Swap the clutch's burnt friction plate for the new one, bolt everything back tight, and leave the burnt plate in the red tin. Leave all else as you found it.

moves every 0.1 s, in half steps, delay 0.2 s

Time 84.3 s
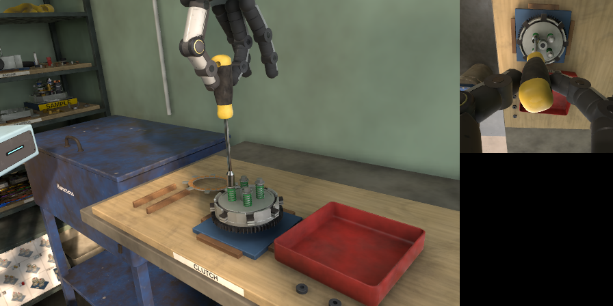C519 R495518401500600500553500585025t500475675i530594676m500523677r470594676e388405399

R500500500500410500500
R498500501500410500500
R498500501500410500500
R498500501500410500500
R500500500500408500500
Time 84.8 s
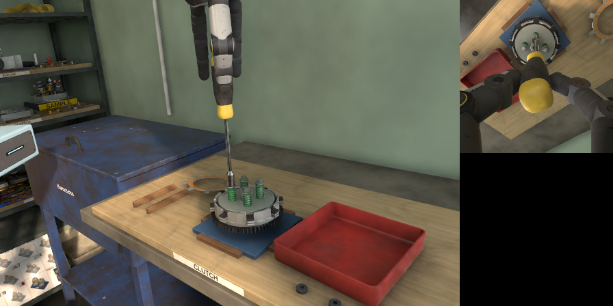C519 R495518401500600500475500597025t500475675i530594676m500523677r470594676e388405395

R499500498500408500500
R499500498500410500500
R500500500500412500500t500511496m500483494
R500500500500440500500t500505499m500493498
R500500500500474500500t500499500m500500501
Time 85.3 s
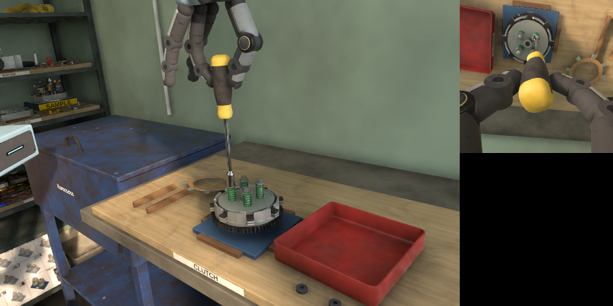C519 R495518400500600500412500547025t500475675i530594676m500523677r470594676e388406390

Rm500501500
Rt500499500
Rm500501499
Rt500498500m500502500
Rt500495500m500504500
hold
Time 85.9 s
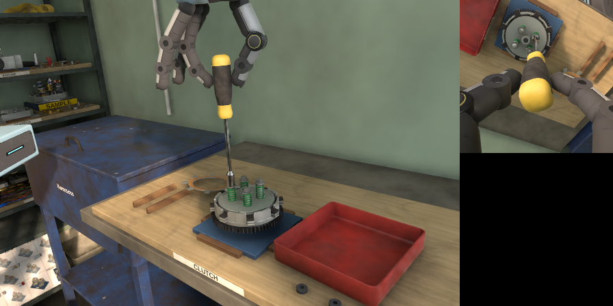C519 R495518401500600500404500530030t500472675i530594676m500526677r470594676e388406390

Ri500511494m500503500r500511494
Rt500498500i500520489m500502500r500517491
Rr500517491
Ri500514491r500515490
Rt500499500i500512491r500514490
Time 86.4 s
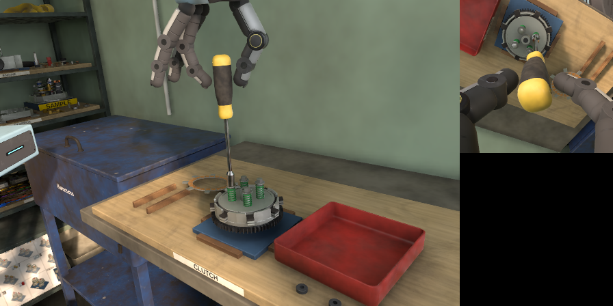C519 R495518401500600500404500530039t500468676i530611667m500530677r470609669e388406390

Ri500510492r500511491
R500500500500502500500r500507494
R500500500500530500500i500503497m500501500
R500500500500564500500r500505496
R500500500500584500500i500501499r500505496
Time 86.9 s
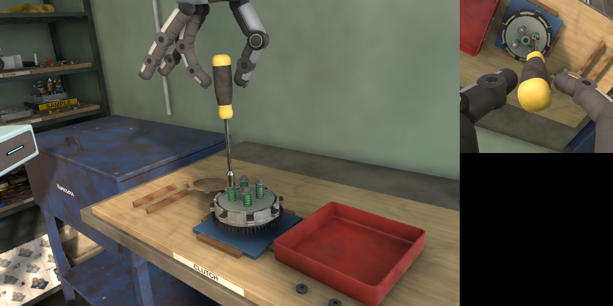C519 R495518401500600500407500537040t500467676i530623658m500530678r470620661e388406390

R500498500500590500500
R500498500500592500500r500501499
R502498499500592500500
R502500499500590500500
R502500499500590500500
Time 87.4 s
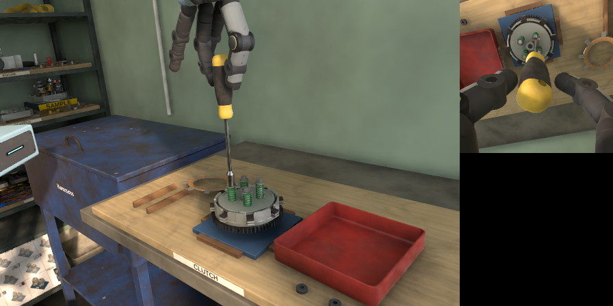C519 R495518401500600500462500592041t500467676i530625657m500531678r470623658e388405395

R500500500500590500500r500502498
R500500500500590500500
R500500500500590500500
R500500500500590500500
R500500500500590500500
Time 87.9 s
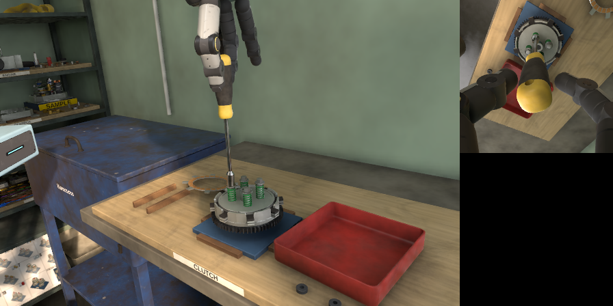C519 R495518401500600500541500591041t500467676i530625657m500531678r470623659e388405399

R500500500500590500500
R500500500500590500500
R499498498500590500500
R499498498500590500500
R500500500500590500500
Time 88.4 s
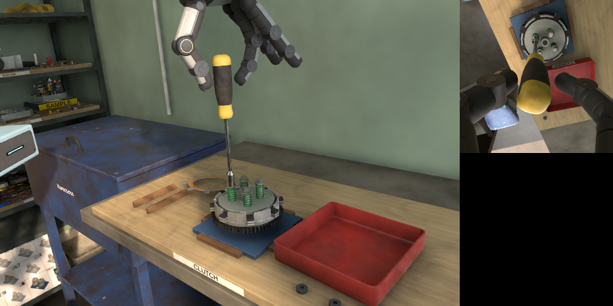C519 R495518400500600500595500532041t500467676i530625657m500531678r470623659e389405402

R500500500500590500500
R499500498500590500500
R499500498500590500500
R500500500500590500500
R500500500500590500500
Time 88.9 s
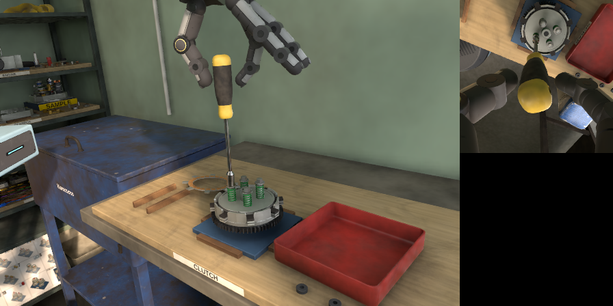C519 R495518400500600500588500453041t500467676i530625657m500531678r470623659e389405406

R500500500499590498500
R498500501500588500500
R498500501500586500500
R499500498500588500500
R500500500500588500500
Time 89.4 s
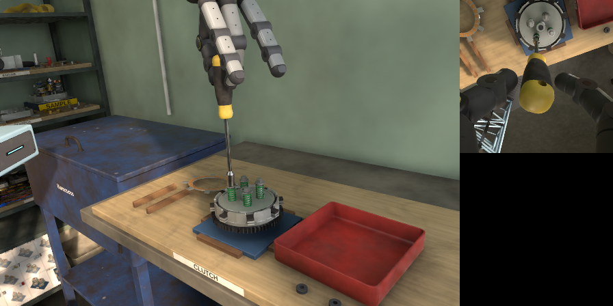C519 R495518400500600500527500404041t500467676i530625657m500531678r470623659e389405409

R500500500500590500500
R500500500500590500500
R498500501500590500500
R498498501500590500500
R500500500498590501500
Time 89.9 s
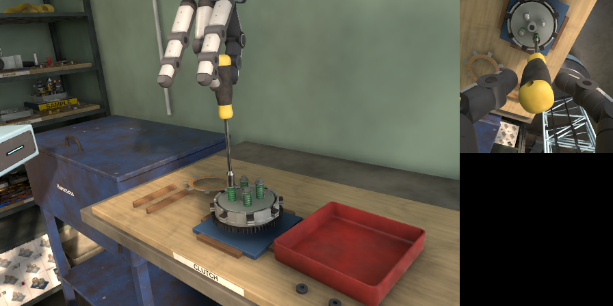C519 R495518400500600500448500414041t500467676i530625657m500531678r470623659e389405413

R500500500498590501500t500501500m500499500r500502498
R500500500500590500500t500505500m500496500
R498498501500588500500t500508500m500492500
R500500500500564500500t500501500m500499500
R501500502500528500500t500504499i500498502m500493499r500501499
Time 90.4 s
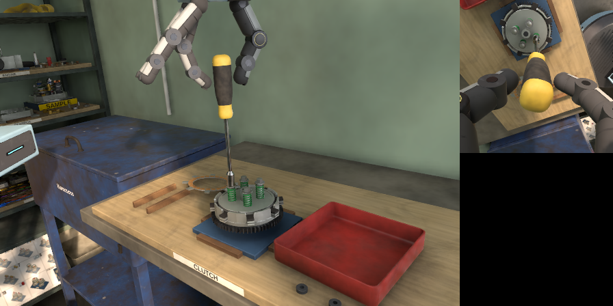C519 R495518400500600500402500479034t500470676i530625657m500528678r470622659e389405417

R500500500500506500500t500501500i500501500m500499500r500503497
Rt500504501m500496501r500503497
R500500500500498500500t500499500i500501500m500500501
R500500500500474500500t500505498i500496503m500491497r500501499
R499500498500438500500t500510496i500493506m500483493r500498502
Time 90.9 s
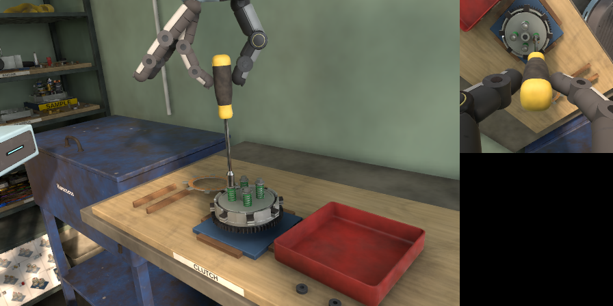C519 R495518400500600500400500492028t500473676i530626656m500524678r470621660e389405418

R499500498500416500500t500513495i500491508m500480492r500494505
R499500498500410500500i500493505r500492506
R500498500500408500500t500513496i500494504m500481493r500492506
R500498500500408500500i500495504r500493505
R500500500500410500500i500492505r500494504
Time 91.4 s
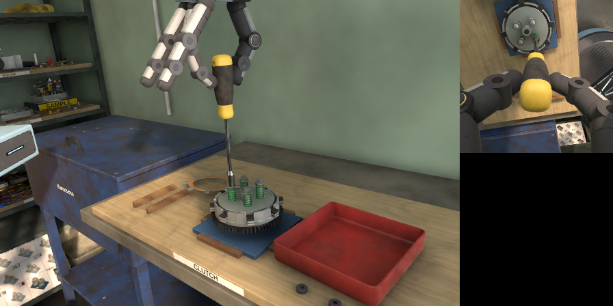C519 R495518400500600500429500430024t500474675i530612667m500522677r470613667e389405414

R499500498500410500500r500495503
R500500500500410500500
R502500499500410500500i500495502r500496502
R500500500500412500500i500495502r500496502
R500500500500412500500i500495502r500495503
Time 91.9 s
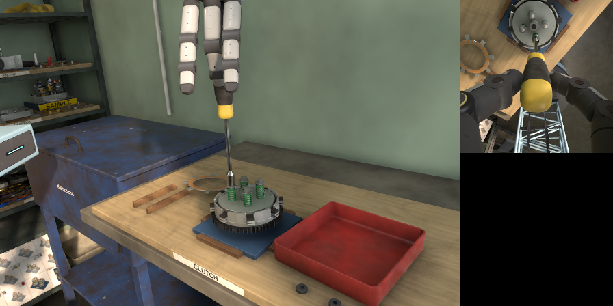C519 R495518400500600500502500400024t500475675i530603672m500522677r470606671e389405411

R500500500500412500500i500494503r500495502
R502500499500412500500
R500500500501410502500
R500500500501410502500i500498501r500496502
R500500500500410500500
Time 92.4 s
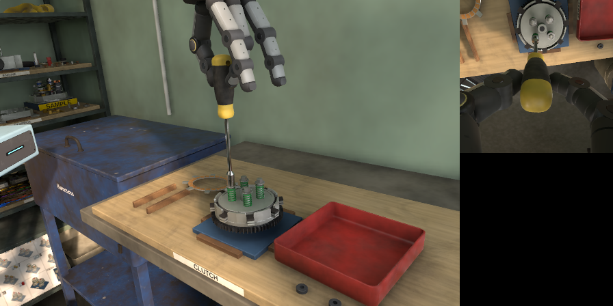C519 R495518400500600500574500432024t500475675i530596676m500522677r470599674e389405407

R500500500500410500500
R500500500500408500500
R501500502500410500500
R501500502500410500500
R500500500500410500500
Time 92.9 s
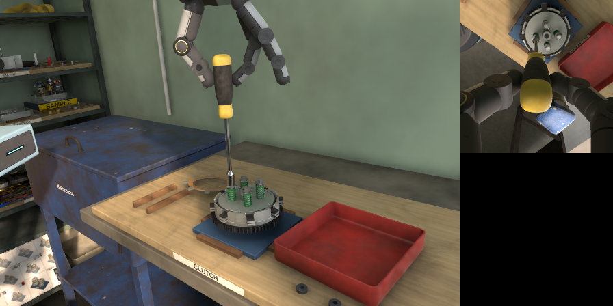C519 R495518400500600500600500508024t500475675i530595676m500522677r470595676e388405404

R500500500500410500500
R498500501500410500500
R498500501500410500500
R500500500500408500500
R500500500500408500500
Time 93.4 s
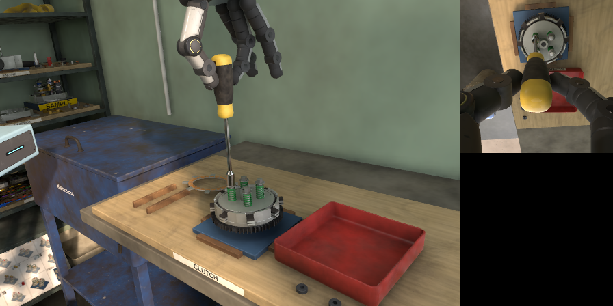C519 R495518401500600500563500578024t500475675i530595676m500522677r470595676e388405400

R500500500500410500500
R500500500500410500500
R500500500500410500500
R498500501500410500500e500502477
R498500501500410500500
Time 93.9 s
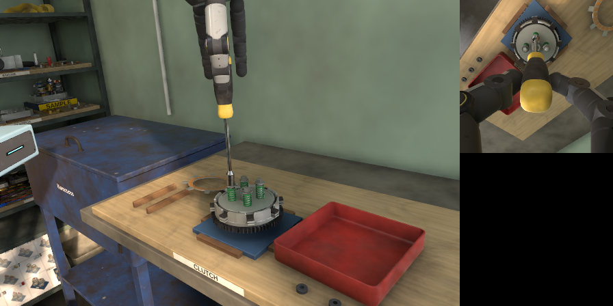C519 R495518401500600500486500599024t500475675i530595676m500522677r470595676e388405396

R499500498500410500500
R500500500500410500500
R499500498500410500500
R498500499500410500500t500512496r500499500
R500500500500432500500t500506498m500491497
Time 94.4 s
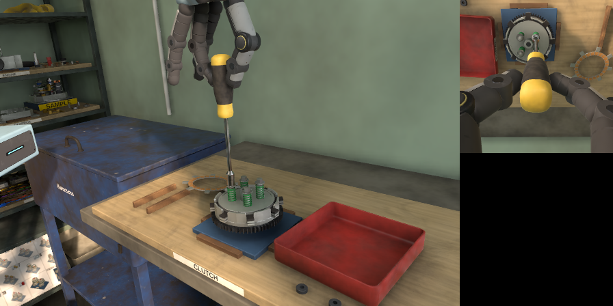C519 R495518401500600500418500557024t500475675i530595676m500522677r470595676e388406391

R500500500500466500500t500499500m500500501r500501500
Rm500501500r500501500
Rt500499500
Rm500501500
Rt500499500m500501500
Rt500495500m500504500
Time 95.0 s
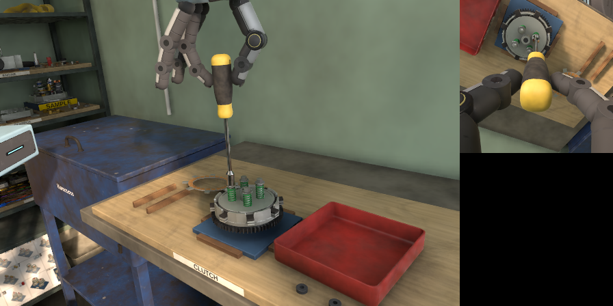C519 R495518400500600500404500529028t500473675i530595676m500524677r470596676e388406389

Rm500504500
Ri500505497m500504500r500505497
Ri500517491m500503500r500516491
Ri500520488r500522486
Rt500499501i500516490r500518488
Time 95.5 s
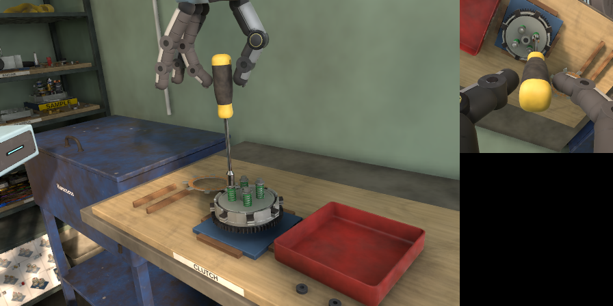C519 R495518400500600500404500529037t500468675i530601674m500529678r470601673e388406389

Ri500514490m500501501r500514490
Ri500510492r500509493
Ri500507494
R500500500500524500500i500504497r500502498
R500500500500558500500r500503497
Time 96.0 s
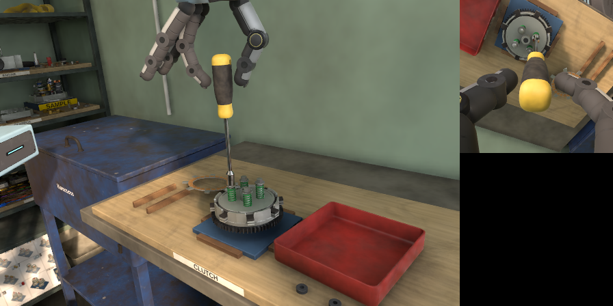C519 R495518400500600500404500529040t500467676i530622659m500531678r470622659e388406389

R501500502500582500500r500504496
R501498502500590500500
R500498500500590500500r500504496
R500498500500590500500
R500500500500590500500r500505496
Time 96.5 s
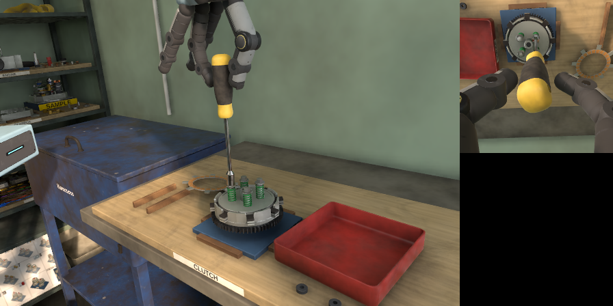C519 R495518401500600500444500583040t500467676i530624657m500531678r470622660e388405393

R502500501500590500500
R502500499500590500500r500503497
R500500500500590500500
R500500500500590500500
R500498500500590500500
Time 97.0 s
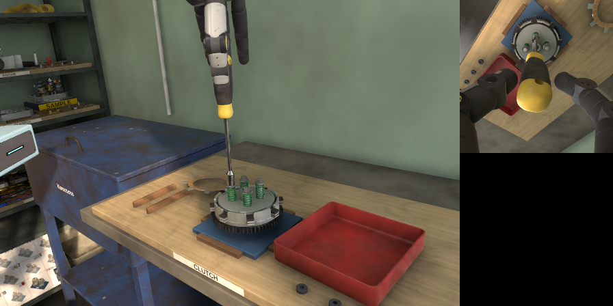C519 R495518401500600500522500598040t500467676i530624657m500531678r470625656e388405397

R501500498500588500500
R500500500500588500500
R500500500500590500500
R500500500500590500500
R499500498500590500500
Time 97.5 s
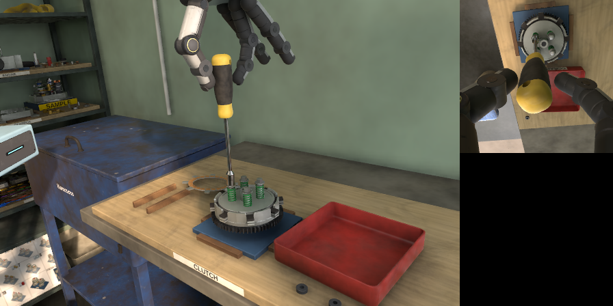C519 R496518401500600500586500551040t500467676i530624657m500531678r470625656e388405401

R499500498500590500500
R500498500500590500500
R500498500500590500500
R500500500500590500500
R499500498500590500500
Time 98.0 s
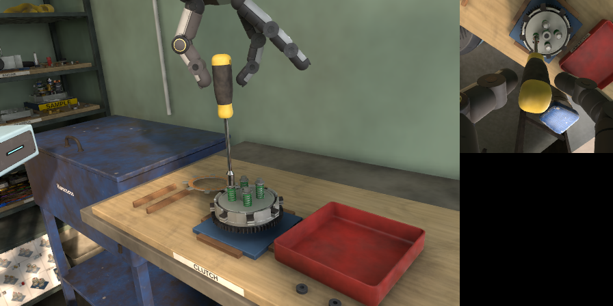C519 R496518400500600500596500472040t500467676i530624657m500531678r470625656e389405405

R500500500500588500500
R500500500499588498500
R498500499499590498500
R498500501500590500500
R500500500500590500500t500503500m500497500
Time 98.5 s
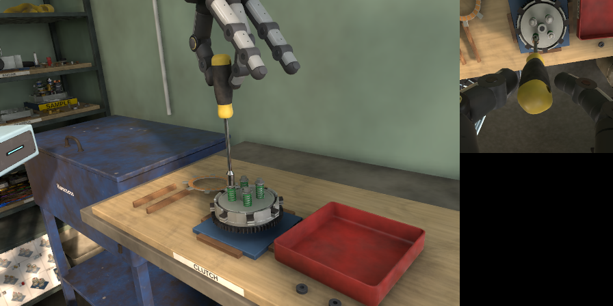C519 R495518400500600500546500411040t500467676i530624657m500531678r470625656e388405408

R500500500500590500500t500505500m500494500
R498500501500588500500t500505500
R498500501500560500500t500505500m500494500
R500500500500526500500t500505500m500495500
Rt500501500m500497499r500499501
